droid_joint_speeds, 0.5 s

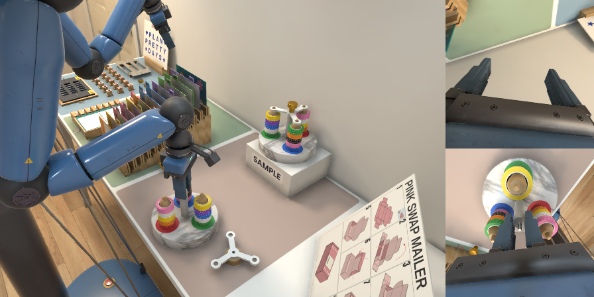R joints 6 -27 133 0 -106 -132, 262 -233 983, 0 0 -100, -81 -59 0, 21. L joints 15 20 115 0 -108 -40, 574 349 1166, 44 11 -89, 36 89 29, 94. Torso joints 832. Base. Camera -50 -795 1573, 50 64 -58, 79 -61 1

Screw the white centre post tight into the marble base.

[0.00, 0.00, 0.00, 0.00, 0.00, 1.99, 0.87, 0.00, 0.00, 0.00, 0.00, 0.00, 0.00, 0.00, 0.000, 0.000, 0.000, 0.000]
